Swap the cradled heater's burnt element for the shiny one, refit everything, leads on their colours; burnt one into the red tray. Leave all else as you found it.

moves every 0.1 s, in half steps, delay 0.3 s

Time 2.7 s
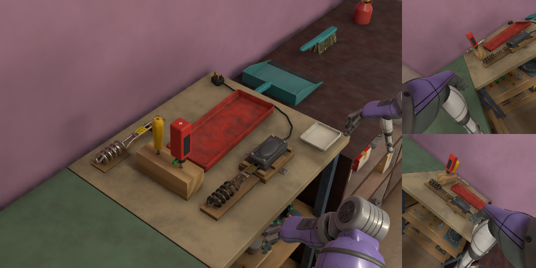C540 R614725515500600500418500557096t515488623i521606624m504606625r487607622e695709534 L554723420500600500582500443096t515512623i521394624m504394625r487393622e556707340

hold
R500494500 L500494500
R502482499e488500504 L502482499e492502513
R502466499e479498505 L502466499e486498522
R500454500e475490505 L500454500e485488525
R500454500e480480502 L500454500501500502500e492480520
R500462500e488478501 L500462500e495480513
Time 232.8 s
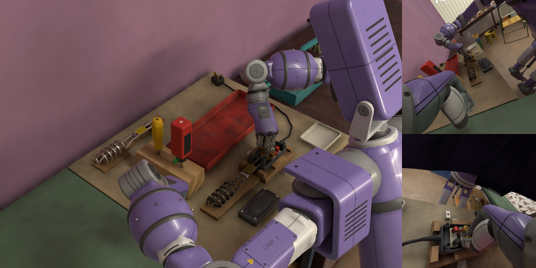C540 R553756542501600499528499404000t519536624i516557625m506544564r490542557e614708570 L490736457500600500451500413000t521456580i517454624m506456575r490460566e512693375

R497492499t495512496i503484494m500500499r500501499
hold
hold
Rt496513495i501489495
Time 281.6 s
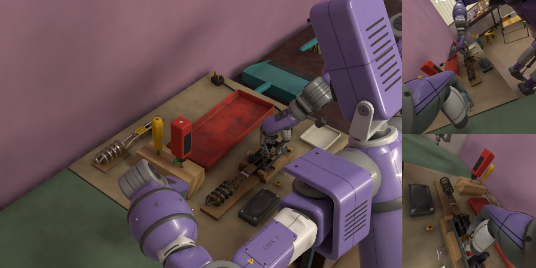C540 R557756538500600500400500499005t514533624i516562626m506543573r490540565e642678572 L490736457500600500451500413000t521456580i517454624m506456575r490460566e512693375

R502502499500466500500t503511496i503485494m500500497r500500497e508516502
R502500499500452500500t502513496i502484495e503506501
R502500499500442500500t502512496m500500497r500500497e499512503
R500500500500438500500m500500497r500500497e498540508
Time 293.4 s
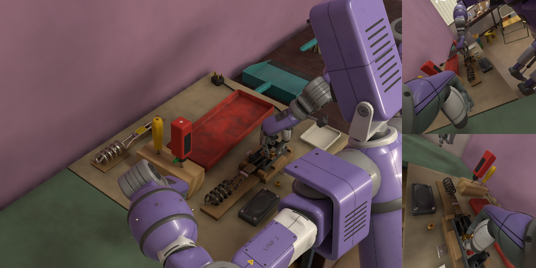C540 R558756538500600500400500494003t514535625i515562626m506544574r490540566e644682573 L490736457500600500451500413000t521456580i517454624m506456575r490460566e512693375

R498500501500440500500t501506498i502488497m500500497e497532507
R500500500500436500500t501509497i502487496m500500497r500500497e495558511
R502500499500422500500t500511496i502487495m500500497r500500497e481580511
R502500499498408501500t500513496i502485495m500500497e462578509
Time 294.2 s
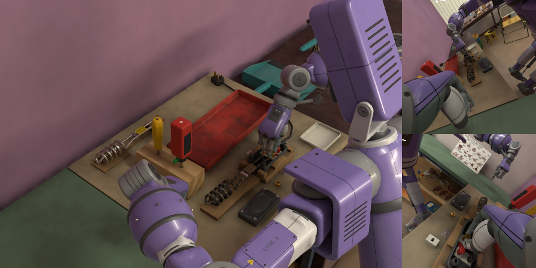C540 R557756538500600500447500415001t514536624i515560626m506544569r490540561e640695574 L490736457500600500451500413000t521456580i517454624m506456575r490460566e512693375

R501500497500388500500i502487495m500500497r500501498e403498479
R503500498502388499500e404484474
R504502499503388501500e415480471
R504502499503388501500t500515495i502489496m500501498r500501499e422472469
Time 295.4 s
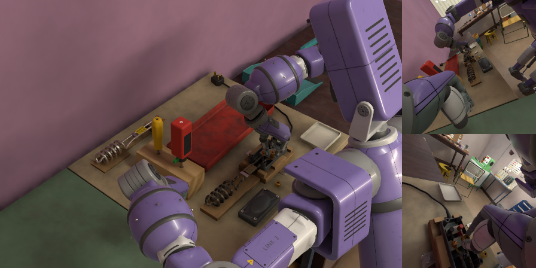C540 R557756537501600499600499499003t516533625i516558625m506545562r490542556e595690562 L490736457500600500451500413000t521456580i517454624m506456575r490460566e512693375

R501502502503528501500t500499500i501500500r500499500
R501502502501554502500t501499500i500501500r500499500e521504512
R500502500501582502500t501499500i500502500
R499502503503596501500t501499500i499503500e549504525
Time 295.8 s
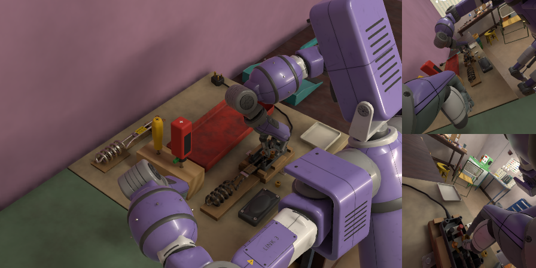C540 R557756537501600500600499494004t515533625i516558625m506545562r490543556e595690562 L490736457500600500451500413000t521456580i517454624m506456575r490460566e512693375

R499502503502602499500t501498500i499505500
R498502501500602500500e568504528
R498502501500604500500i499506501
R499502503500604500500i499504501e585492524
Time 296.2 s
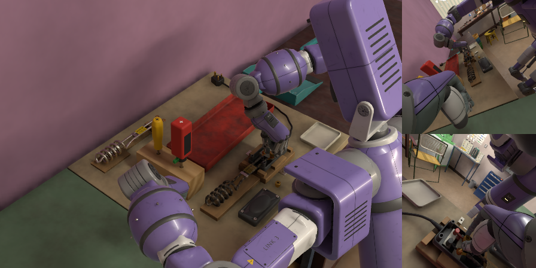C540 R558756537501600501579500439006t515530625i517558624m506545562r490542556e602691566 L490737457500600500451500413000t521456580i517454624m506456575r490460566e512693375

R499502503501602502500i499503501
R499502503501600502500
R501502502500600500500e586482509
R502502503500600500500i500500499m500500501r500500501
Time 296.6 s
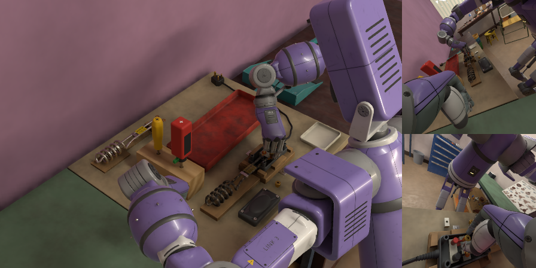C540 R557756537501600500514500401010t516529625i516563625m506545562r490542556e617691572 L490736457500600500451500413000t521456580i517454624m506456575r490460566e513693375

R502500503501600502500i500499500m500499505r500499504e571460494
R503500501501586502500t501499500
R503500498500568500500t504498500m500499503e523442487
R503502501500556500500t503496500i500499500m500500502
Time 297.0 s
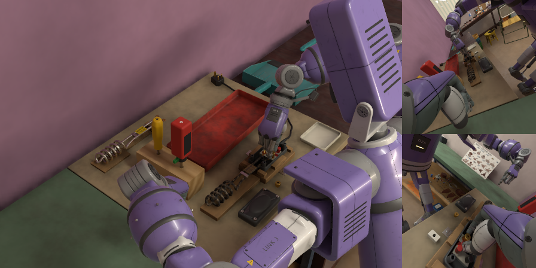C540 R557756538501600501443501418010t513530624i515564625m506545563r490542557e635687574 L490736457500600500451500413000t521456580i517454624m506456575r490460566e512693375

R501500502501550502500r500500501e500450486
R502500499500550500500e505480494
R502500496500550500500t499500501m500500502r500500502e520528508
R503502498500552500500t501500501e525558515
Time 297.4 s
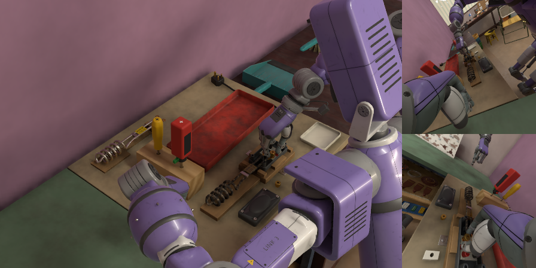C540 R557756538501600500411501455010t516529624i515563625m506544567r490541560e641676571 L490736457500600500451500413000t521456580i517454624m506456575r490460566e512693375

R503500501500552500500e516564513
R502502499500534500500t505498501
R502502499500514500500t506497501
Rt507496501
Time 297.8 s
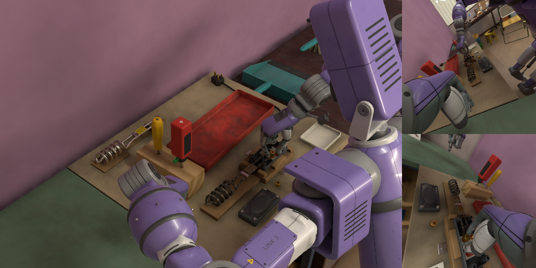C540 R558756538500600500400500490008t511531624i515563625m506544569r490541562e643679572 L490736457500600500451500413000t521456580i517454624m506456575r490460566e512693375

hold
Rt504501501i500497500m500500505r500499504
R503502498499496498500t502503501i500495500
R503502498499492498500t502503500
R502504499500490500500t502500500i500498500
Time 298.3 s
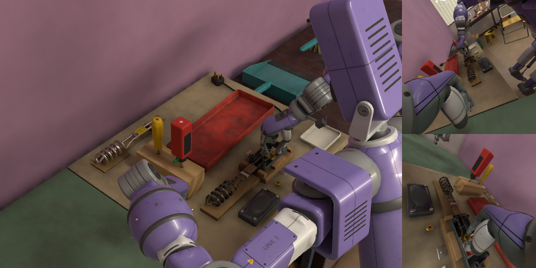C540 R557756538500600501400500501007t513532624i515563625m506544569r490541562e644684573 L490736457500600500451500413000t521456580i517454624m506456575r490460566e512693375

R502504499500486500500t502505498i501494498r500500499
R502502499499476498500t502510497i502489496m500500497r500500497
R502502499499464498500t503513496i503485495
R502502499500452500500t502512496m500500497r500500497
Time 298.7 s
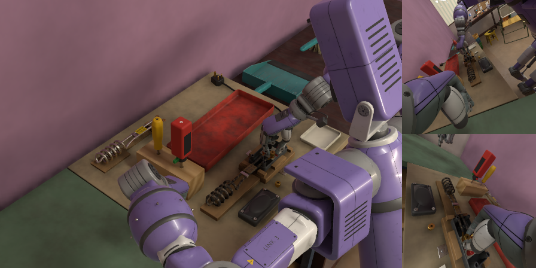C540 R558756538500600500400500496003t514534624i515561626m507544574r490540566e645683573 L490736457500600500451500413000t521456580i517454624m506456575r490460566e512693375

R502500499500444500500i502485495m500500497r500500497e493502500
R501500497500438500500m500500497e496538508
R501500497499430498500m500500497r500500497e491570511 Le500500500
R502500499499416498500m500500497r500501497
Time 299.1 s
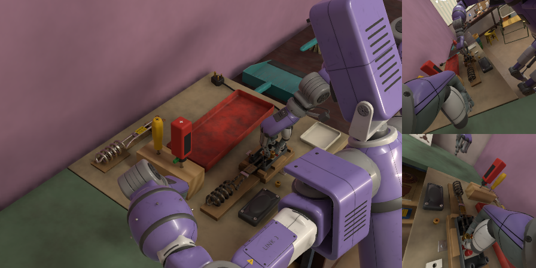C540 R558756538500600500404500471001t514536623i516561626m507544571r490540563e645681572 L490736457500600500451500413000t521456580i517454624m506456575r490460566e512693375

R502500496497404499500
R502500496498394501500m500500497r500501498
R502500496500388500500
R502500496499386498500m500500497r500501498e398514490
